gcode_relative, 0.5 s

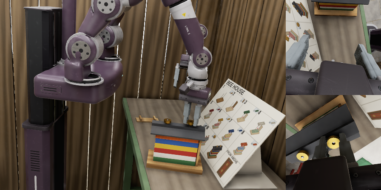R 436 -172 177, 0 1 -100, 94 -34 0, 25. L 428 1 250, -7 -46 -88, -99 16 -1, 94. Base. Camera 321 -1108 555, -6 95 -31, 99 9 9

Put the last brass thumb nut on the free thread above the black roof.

T1 G91 G1 X0.4 Y0.3 Z-1.6 A0.0 B0.5 C-51.9 S14.6
T2 G91 G1 X0.0 Y0.3 Z0.0 A0.0 B0.0 C0.0 S94.0
